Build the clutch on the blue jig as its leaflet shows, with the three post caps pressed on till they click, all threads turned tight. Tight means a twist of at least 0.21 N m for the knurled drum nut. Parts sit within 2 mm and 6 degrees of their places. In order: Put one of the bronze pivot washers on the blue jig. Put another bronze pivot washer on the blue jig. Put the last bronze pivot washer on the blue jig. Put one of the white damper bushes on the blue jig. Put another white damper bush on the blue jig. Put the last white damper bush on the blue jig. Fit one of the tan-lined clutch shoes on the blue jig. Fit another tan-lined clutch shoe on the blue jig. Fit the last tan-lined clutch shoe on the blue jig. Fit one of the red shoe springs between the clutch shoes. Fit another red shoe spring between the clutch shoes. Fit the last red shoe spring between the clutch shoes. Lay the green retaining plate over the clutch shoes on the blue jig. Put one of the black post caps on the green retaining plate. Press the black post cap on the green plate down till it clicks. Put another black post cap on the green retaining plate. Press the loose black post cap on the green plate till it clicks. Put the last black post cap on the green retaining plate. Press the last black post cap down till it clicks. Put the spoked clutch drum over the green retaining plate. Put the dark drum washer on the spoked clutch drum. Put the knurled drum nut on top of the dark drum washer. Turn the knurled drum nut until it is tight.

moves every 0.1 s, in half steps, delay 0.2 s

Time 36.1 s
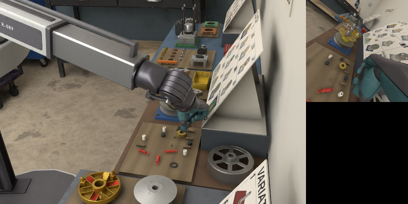C530 R526643461502600502544498590000t518535604i519560604m507532574r492528567l483530558e495587445

R514468611500458500500
R512470613500458502500m500501499r500501498
R512476613500460502500
R512484609500466500500
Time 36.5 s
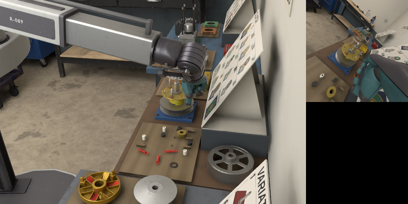C530 R529634485501600501513499599000t518535604i519560604m507532571r492528565l483531557e506580465

R510492598500474500500
R510502581500480500500
R507514558500486500500
R504522534502490500500
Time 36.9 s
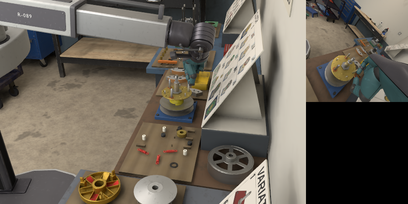C530 R531631507500600500488500599000t518535604i519560604m507532570r492529564l483531557e514576487

R504520516
R502514504
R500510500500500500500
hold
